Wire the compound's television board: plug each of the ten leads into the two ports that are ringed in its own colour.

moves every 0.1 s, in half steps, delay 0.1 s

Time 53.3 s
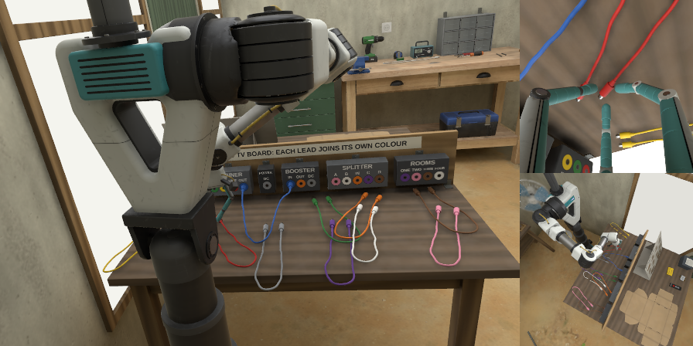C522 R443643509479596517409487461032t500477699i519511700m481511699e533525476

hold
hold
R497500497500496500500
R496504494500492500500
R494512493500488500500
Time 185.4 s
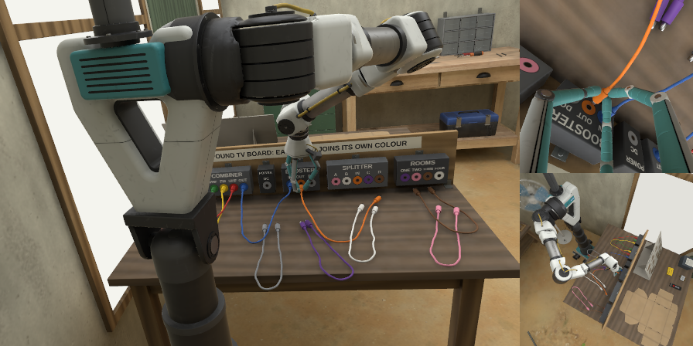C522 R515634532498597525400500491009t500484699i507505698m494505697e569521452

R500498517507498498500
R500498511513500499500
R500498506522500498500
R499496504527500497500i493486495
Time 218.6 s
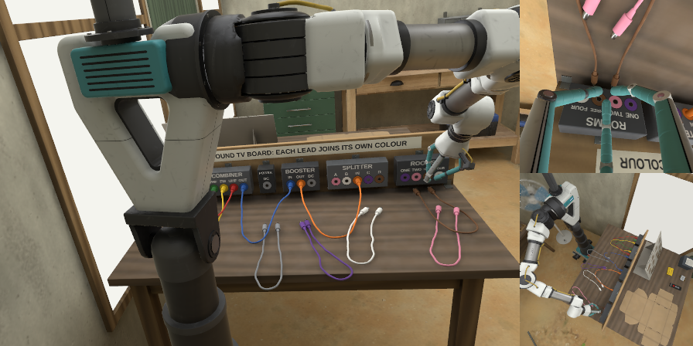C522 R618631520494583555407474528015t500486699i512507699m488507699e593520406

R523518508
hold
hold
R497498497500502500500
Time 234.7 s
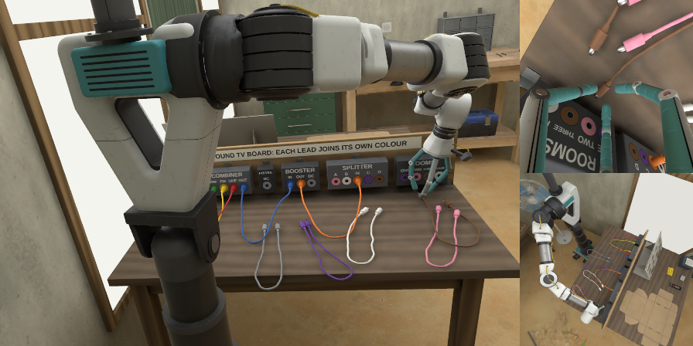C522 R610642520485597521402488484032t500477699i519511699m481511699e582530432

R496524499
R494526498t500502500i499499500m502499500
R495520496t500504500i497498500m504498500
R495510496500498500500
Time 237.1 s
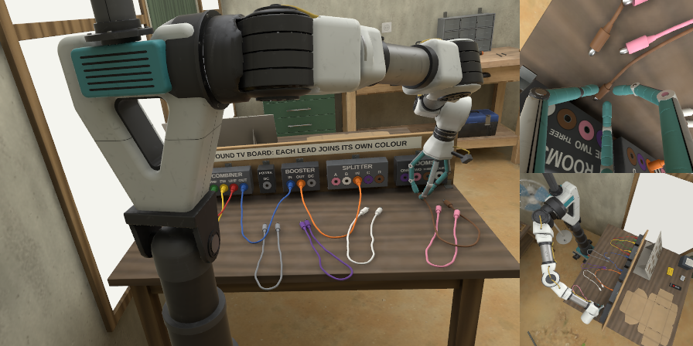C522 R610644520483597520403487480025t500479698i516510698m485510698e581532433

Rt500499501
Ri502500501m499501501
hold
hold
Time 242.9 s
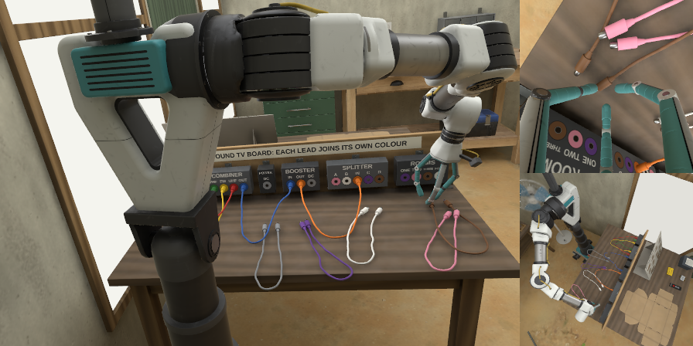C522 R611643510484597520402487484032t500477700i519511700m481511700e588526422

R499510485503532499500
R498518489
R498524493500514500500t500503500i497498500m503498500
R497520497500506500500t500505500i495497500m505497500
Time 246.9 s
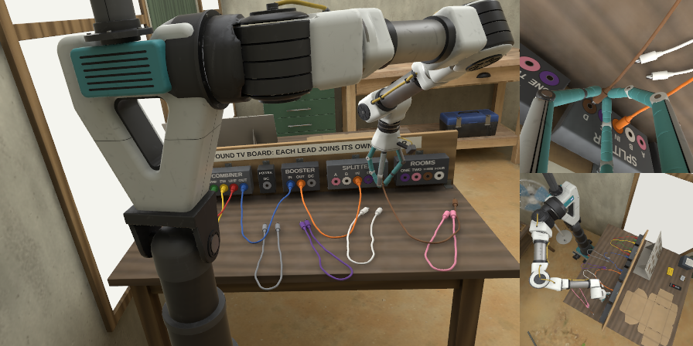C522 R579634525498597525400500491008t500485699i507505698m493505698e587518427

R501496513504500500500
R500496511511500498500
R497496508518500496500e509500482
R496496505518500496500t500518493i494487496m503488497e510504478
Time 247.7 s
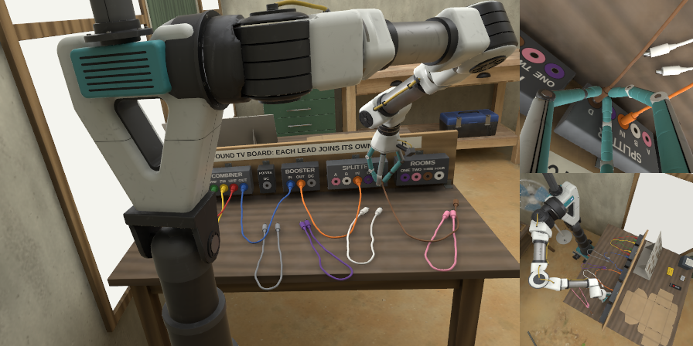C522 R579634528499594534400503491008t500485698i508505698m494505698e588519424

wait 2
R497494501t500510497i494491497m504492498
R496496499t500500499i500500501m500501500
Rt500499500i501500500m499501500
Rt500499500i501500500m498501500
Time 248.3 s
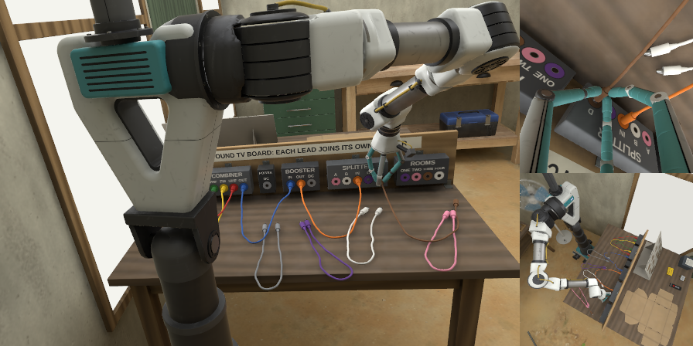C522 R579634528499594535400503491009t500485698i508506699m494505698e588519424

R497498497496494499500t500498500i501500499m497501500
R498498493491488497500t500498500i502501499m497501500
R499500491482478491500t500497500i503502499m497502500
R499500487474470488500i503501500
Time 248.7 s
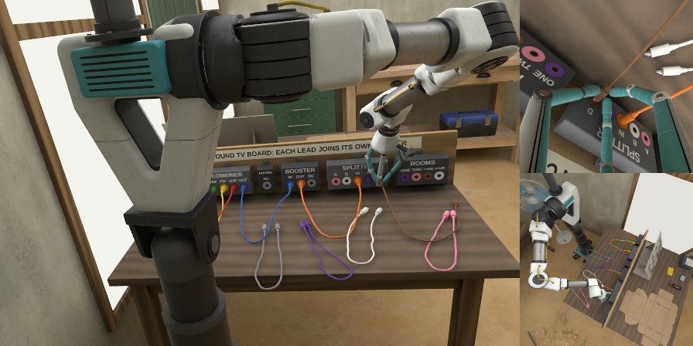C522 R579634528499594534401503488014t500482698i510507698m491506698e588519424

R499500487471468487500t500501500
R496500488473468488500t500503500m499500500
R498498489478474490500t500501501i505502501m495502501
R497498490484482492500t500499501i506503502m494502501
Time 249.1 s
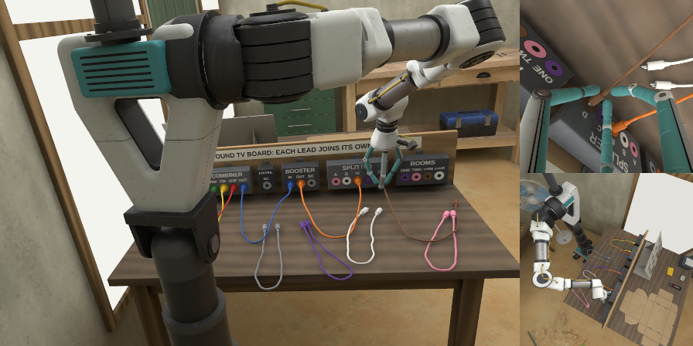C522 R580635526501598519405507470017t500482698i512508698m489508698e584517432

Ri506503502
R498498495494496498500t500499500i505501501
Rt500499500i501500500m498501500
Rt500499500
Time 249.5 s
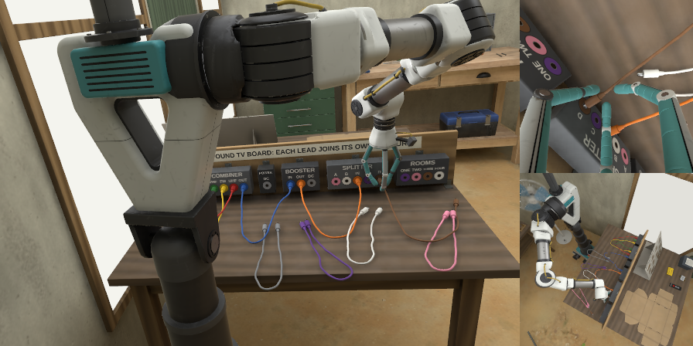C522 R580635524502599514407507464026t500481699i518511700m484510699e583516434

hold
Ri500499500
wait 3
R498498499
hold
hold
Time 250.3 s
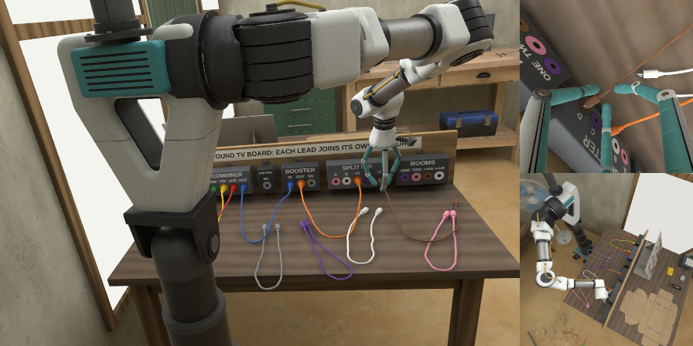C522 R580635524502599514407507464028t500480699i518511700m482510699e583517434

R496498499i500499500
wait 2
R499500497500498500500
R501500496t500502500i497498500m502499500
Rt500504500i496497500m504498500
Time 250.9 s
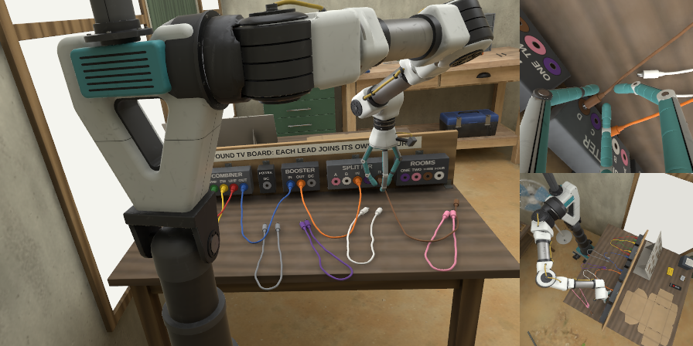C522 R580636524502599514407507464027t500480699i517510700m483510699e583517434

R501498498t500504500i496497500
Rt500504500i495497499m503498500
Rt500504500i495497499m503498500
Rt500504500i495497499m503498500
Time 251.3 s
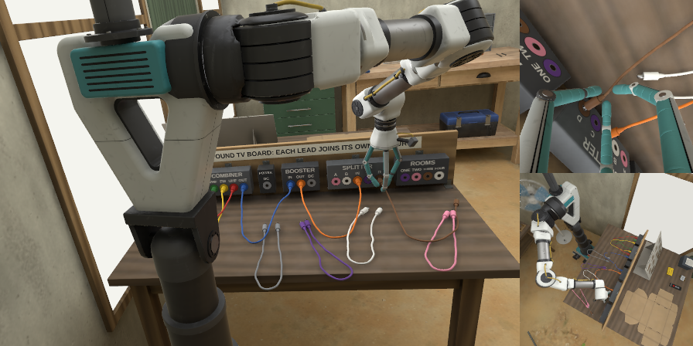C522 R580636524502599514407507464019t500485699i515509700m487508699e583517434

Rt500504500m503498500
Rt500504500i495496499m503498500
Rt500499500m503498500
Ri495496499m503498500
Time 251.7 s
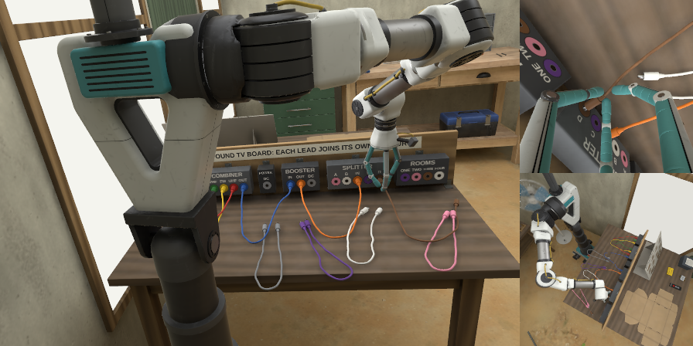C522 R580636524502599514407507464012t500489700i514509700m491505699e583517434

Ri494496499m504498500
Rm504498500
Ri494496499m504498500
Ri494496499m499500500
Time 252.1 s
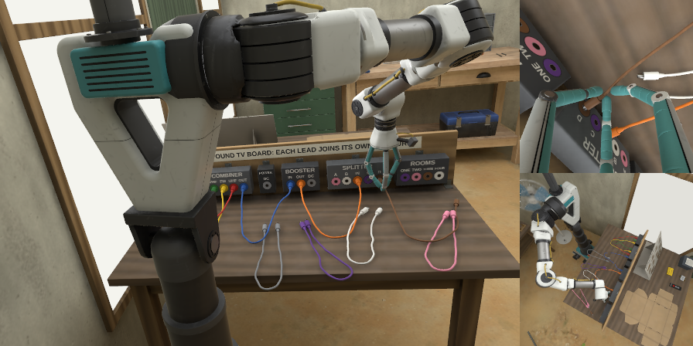C522 R580636524502599514407507464009t500487700i511507700m494504700e583517434

Ri494496499
Ri494496499
Ri494495499
Ri494495499
Ri494495499
Rt500506498i491493496m507496497
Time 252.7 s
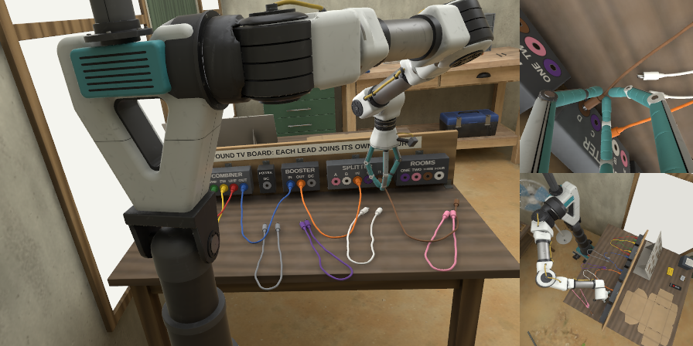C522 R580636524502599514407507464007t500487700i507506701m493504700e583517434

Rt500512496i485489492m514492494
Rt500516494i479486489m519489491
hold
hold
hold
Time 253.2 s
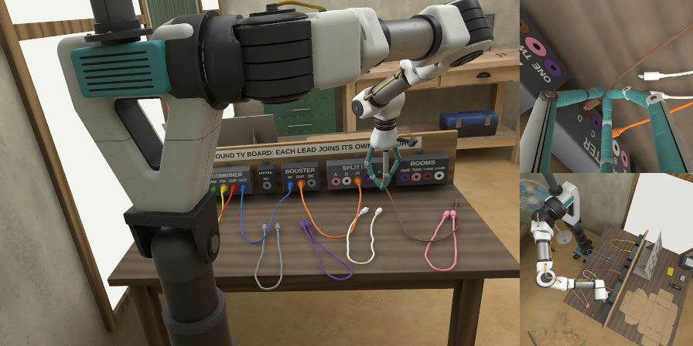C522 R580636524502599514407507464001t500489698i504504699m496504698e583517434

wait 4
R496494500
R493492502
R493490508
R493490514
R494488521e488500521
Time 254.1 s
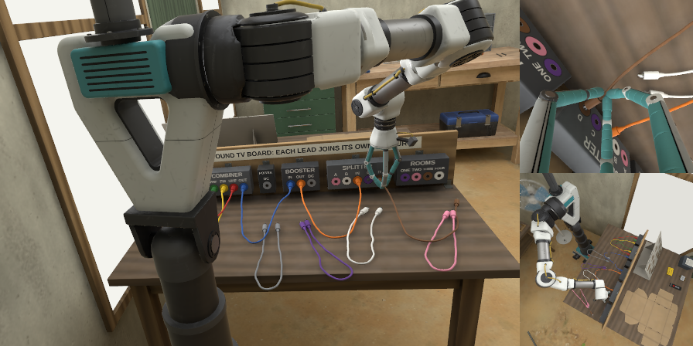C522 R580635524502599513407507464001t500489698i504504699m497504698e582517435

R495488526e487500525
R497488531
R494488534
R493486536
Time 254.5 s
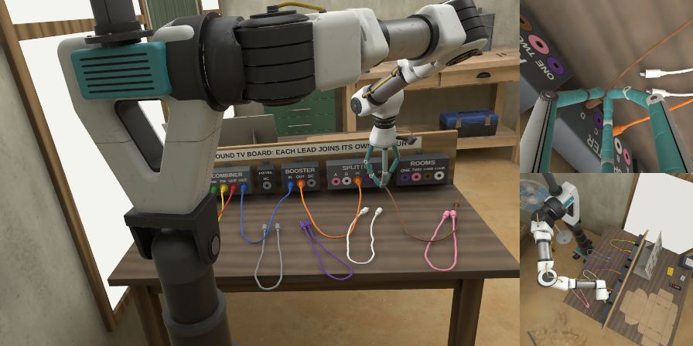C522 R580635526502599512407506464002t500490698i505505700m497505698e581516438

R495486532
R492486533
R490488533
R490488533
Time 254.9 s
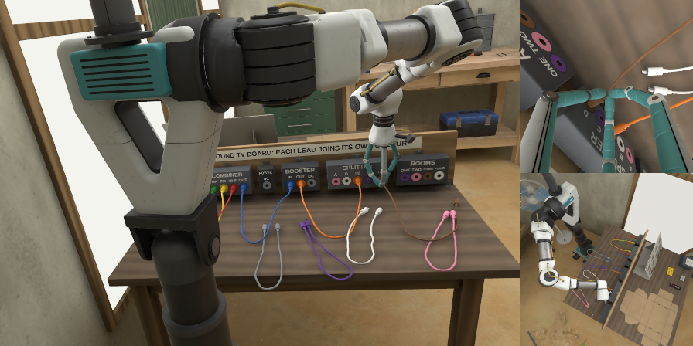C522 R580635527502599511407506464003t500492697i506507700m498507698e580517439

R491488529
R493494512
R493498495
R495500492
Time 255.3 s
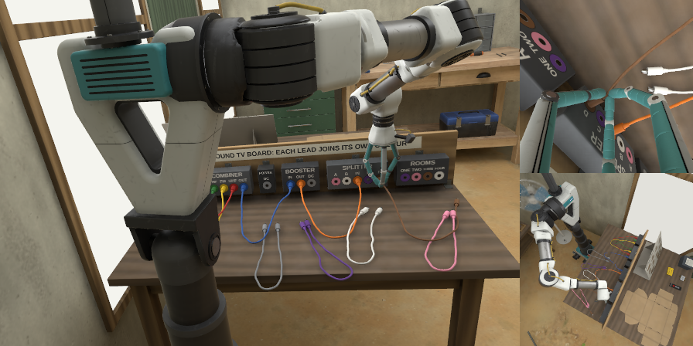C522 R580635527502599512407506465003t500492697i506507700m498507698e580517439

hold
hold
hold
hold
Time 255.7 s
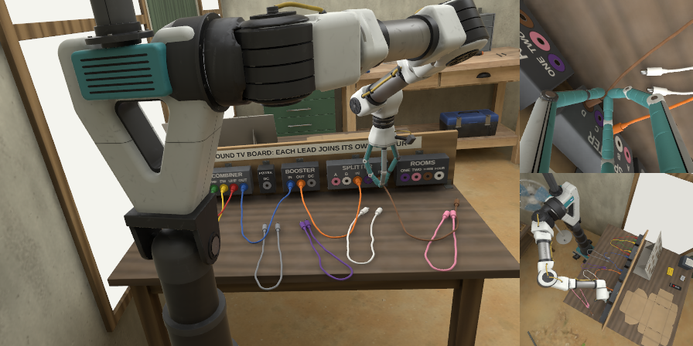C522 R580635526502599513407507464002t500490698i505505700m497505698e582517436

R496498499t500512496i481487490
R497498497t500507497i488491493m508492495
Rt500498500i501499497m496499499
R498498495t500492501i511504499m488504501
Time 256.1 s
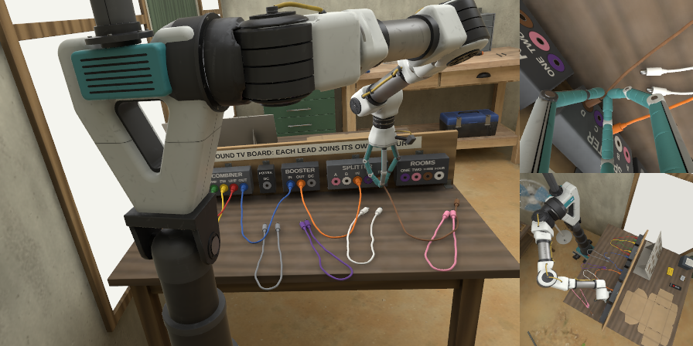C522 R580635526502599514407507464003t500489698i505505699m496505698e582516436

Rt500491502i513504501m487505502
R499494491t500492502i514504502m490505502
R501484485i511502502m496502501
R508472479502504501500t500498500i511502501m498502500
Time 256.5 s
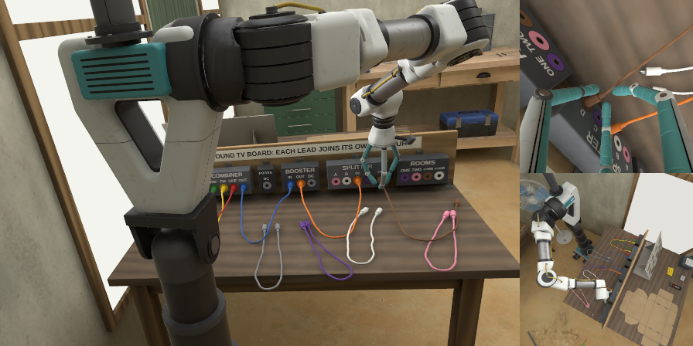C522 R579634526502599514407507464026t500479700i515510699m483509700e582516435

R528460465503514503500t500498500i510502501m497502500e523480462
R553454454504524508500i506502500
R587464445505536510500i498500500
R614478444506542513500i494499500
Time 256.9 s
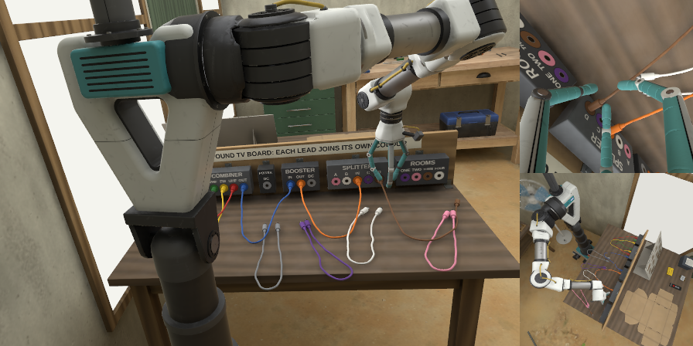C522 R585629521501599515404505471036t500477700i526513700m480511700e585513430

R632490442507548515500e526506437
R640496443507550515500
R642496444507550515500
R639498447507548515500
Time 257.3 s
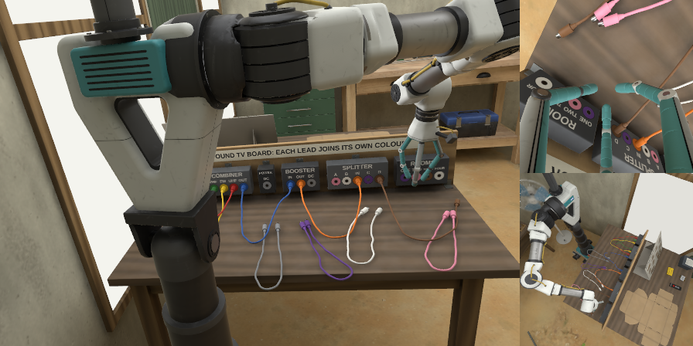C522 R608628512497598519400497499032t500477700i520511700m480512700e591514417

R626506455508544514500
R611512466507540511500
R583516477505532508500e493526519
R558514487504524506500
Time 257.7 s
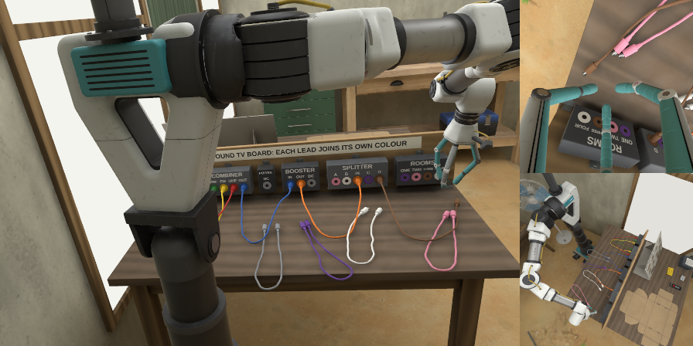C522 R624629507494597523402490519032t500477700i520511700m480512700e591517414

R533510493
hold
hold
hold
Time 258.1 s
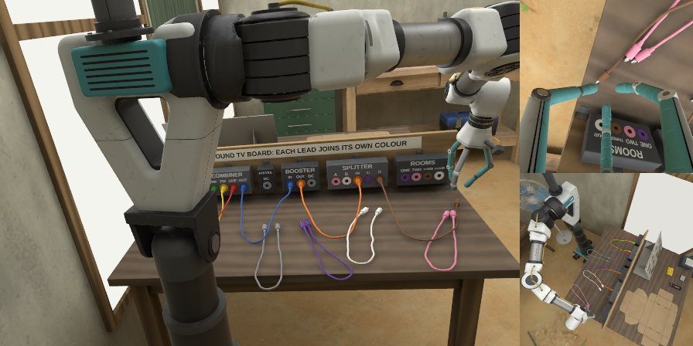C522 R631631506494597525404487526032t500477700i520511700m480512700e591519416

hold
hold
hold
R494494498
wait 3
R495516496500502500500
R492538497500506500500
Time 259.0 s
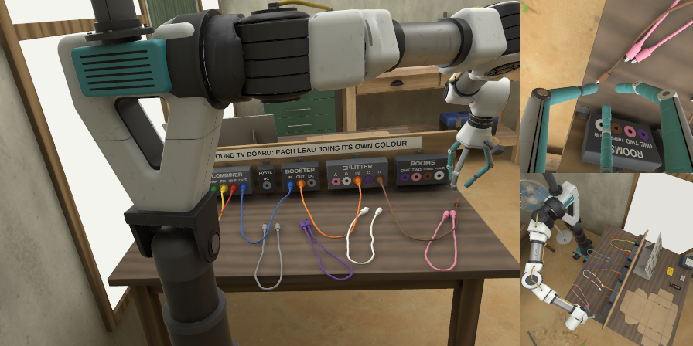C522 R630631506494597525404487526032t500477700i520511700m480512700e591519416

R492564497500508500500
R494576498500510500500
R494572498
R495558496t500504500i497498500m503498500
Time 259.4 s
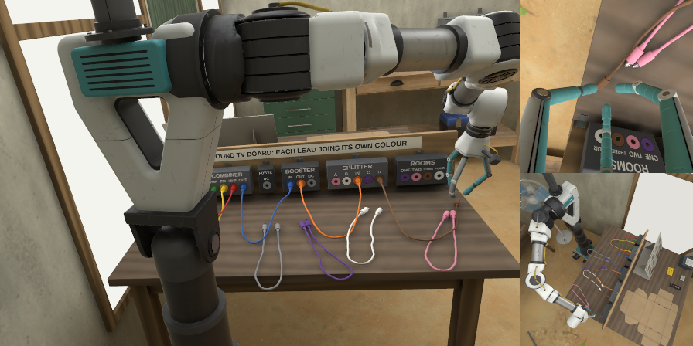C522 R630639506495597525405487530032t500477700i520511700m480512700e589523419

R495536496t500506500i495497500m505497500
R495518496t500506500i495497500
R494506498t500506500i495497500m505497500
Rt500506500i495497500m505497500
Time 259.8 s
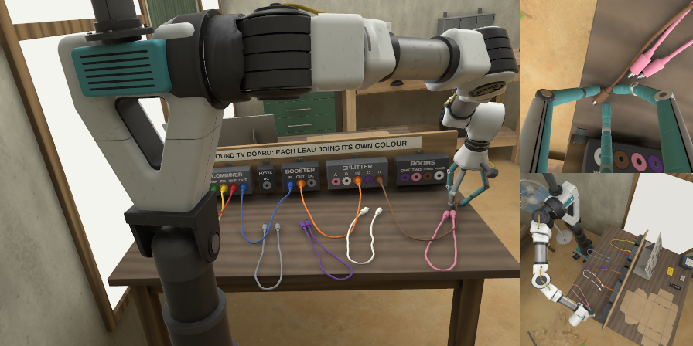C522 R630647506495597525406487531022t500483700i515509700m484509700e587528422

Rt500501500i499499500m505497500
Rt500503499i498498499m502499499
Rt500509496i489492495m510493495
Rt500517494i481488492m518488492
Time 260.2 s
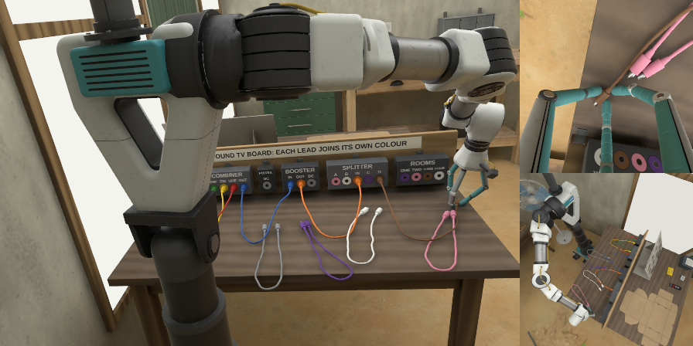C522 R630647506496597525406487532017t500485700i513508700m488508700e587529422

R494502498t500521492i477485489m522485489
Ri482485491m518485491
Rt500519493i483485491m514485492
R494496498i484484491m512484493
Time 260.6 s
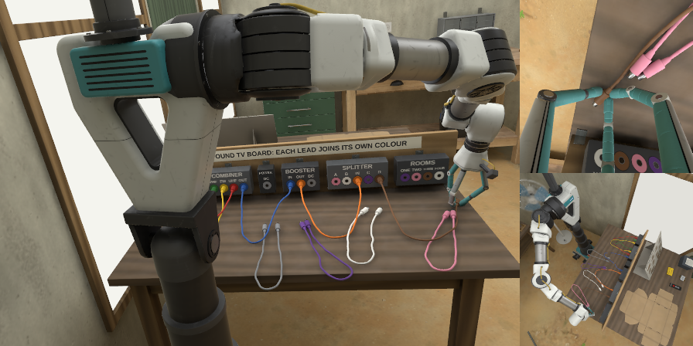C522 R630647506496597525406487532009t500487699i507507698m495507697e587529422

R492482497e500492504
R490464498501496498500
R483438500500484494500t500517494i488486493m508485495
R473424503502470490500t500514496i492488496m504487497
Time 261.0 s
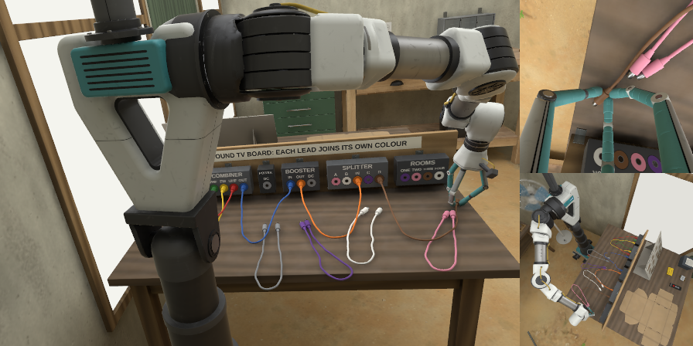C522 R630646506495597525406487531008t500486699i507507698m495507697e588527421

R459428513500460487500i493488496m504487497
R448444525500456487500t500517495
R441464538500456487500t500519493i494488496m505488496e496484516
R440480546500458487500
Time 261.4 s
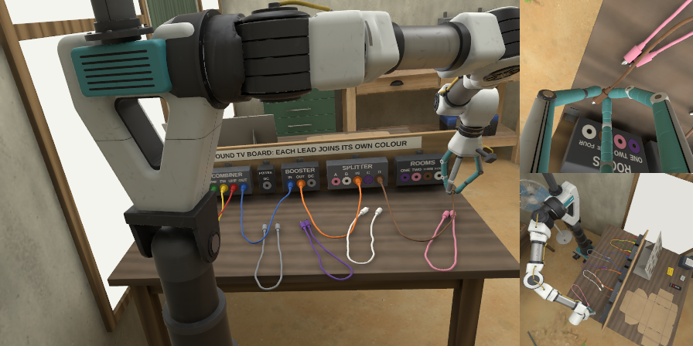C522 R624635508497597525401494511009t500485700i507506698m493505698e590520417

R448490547502466490500t500518493i495488496m504488496
R461496543501476492500
R475498538t500517494m503487497
R486498533501492498500
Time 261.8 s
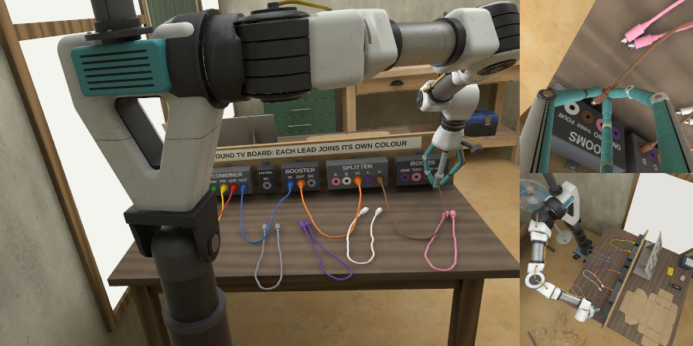C522 R618634515497597525400499495009t500485699i507506698m493505698e589519421

Ri496487496m503488497
R496496511
hold
hold
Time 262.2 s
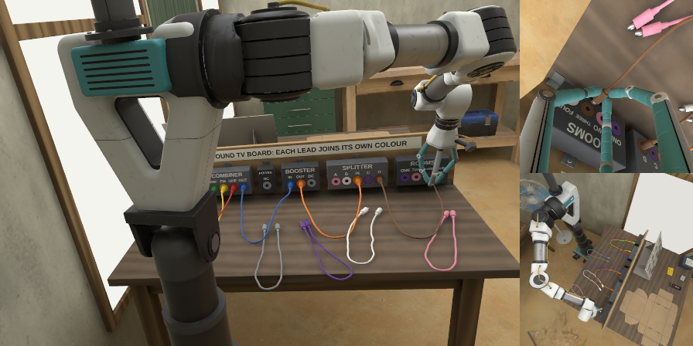C522 R616635519497597525400499491009t500485699i507506698m493505698e587520425

hold
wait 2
R495494507
R497494514
R497494520
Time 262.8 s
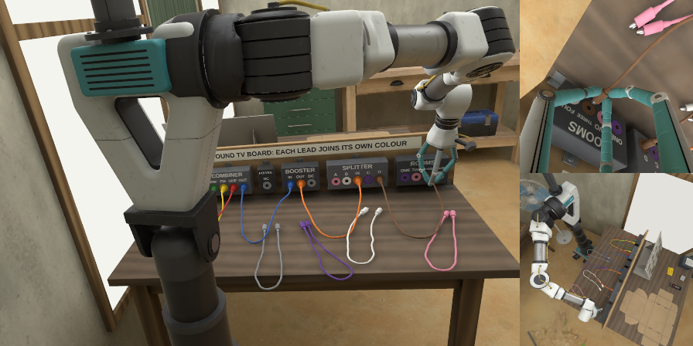C522 R617634520497597525400499491009t500485699i507506698m493505698e587521426

R498496523
R498496516505500498500
R498496510512500496500
R497496503521500495500
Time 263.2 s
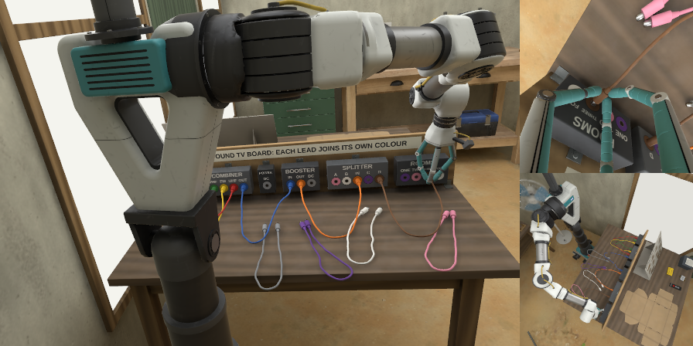C522 R617634523497597526400500491009t500485699i507506698m493505698e585522428

R497494503527500495500t500519493i495486496m504487497e520498458
R497494503527500497500t500521493i492484495m505485496
R494492504522500498500t500522491i490483493m507483494
R494492504t500523491i488483492m507482493
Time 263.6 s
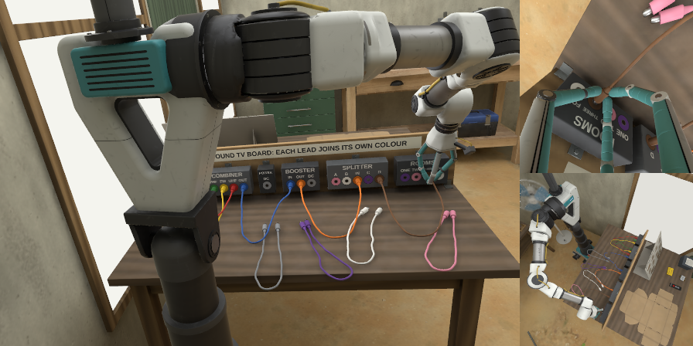C522 R617635524499593537400503491009t500485699i508505698m494505698e588521422

Ri488483493m507482494
Ri489483494
hold
hold
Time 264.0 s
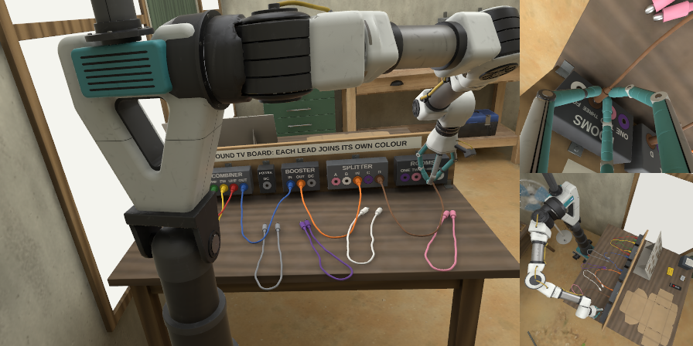C522 R617635524500591540400503491009t500485699i508505698m494505698e589521419

R494490511504504500500t500532486i482478489m513477490
R493488514504508500500t500534485i481477488m515476489
R490486520504510500500t500531487m515476488
R491486524504508500500m514475488
